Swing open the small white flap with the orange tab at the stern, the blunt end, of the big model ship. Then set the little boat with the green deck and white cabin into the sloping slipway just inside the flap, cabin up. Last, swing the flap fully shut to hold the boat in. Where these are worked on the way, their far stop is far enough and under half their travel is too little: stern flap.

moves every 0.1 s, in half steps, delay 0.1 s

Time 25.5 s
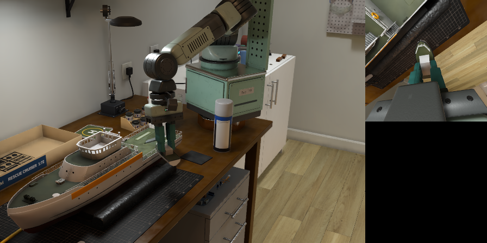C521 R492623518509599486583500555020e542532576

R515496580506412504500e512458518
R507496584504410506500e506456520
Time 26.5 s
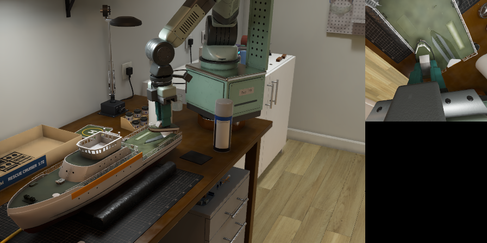C521 R487622564505600503440500580020e536507590

R476528538504454498500
R480530518504470496500
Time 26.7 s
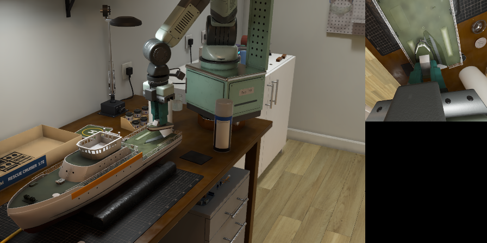C521 R484624570504600505422500563020e532506592

R486526506504484498500
R492518502
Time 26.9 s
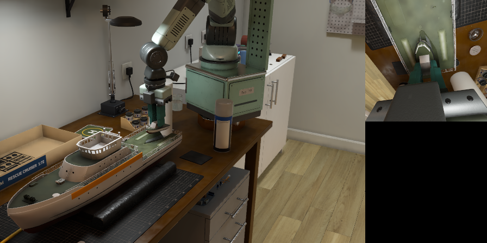C521 R481627572505600507415500553020e528508591

R496508500500498500500
hold
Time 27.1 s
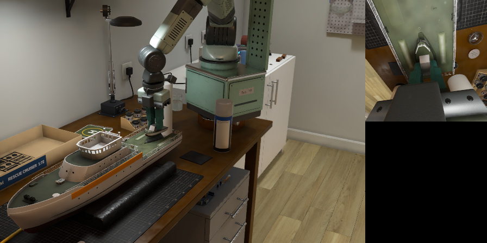C521 R480629572504600508414500551020e527509590

hold
hold
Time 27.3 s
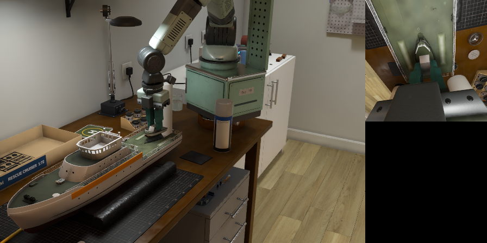C521 R480629572505600508414500551020e526509590

R500504498
R500510500
R500514500
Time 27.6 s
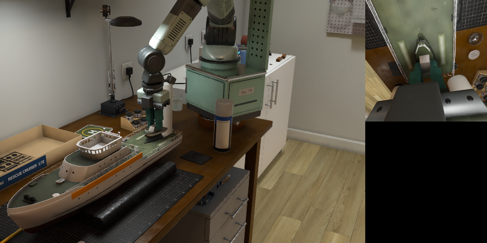C521 R480630572505600508414500551020e526510590

R500518500
R500516500
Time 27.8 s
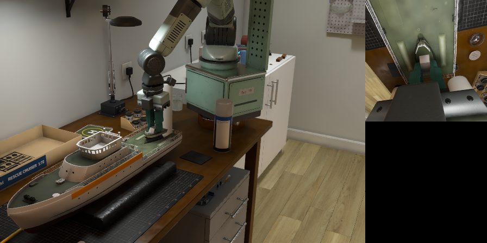C521 R480631572505600508414500551020e526511589

R500512500
R500506500
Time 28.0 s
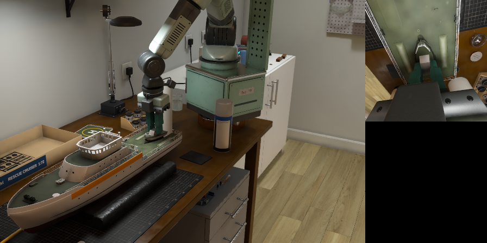C521 R480633572505600508414500551020e525512588

R500504500500500500511
hold
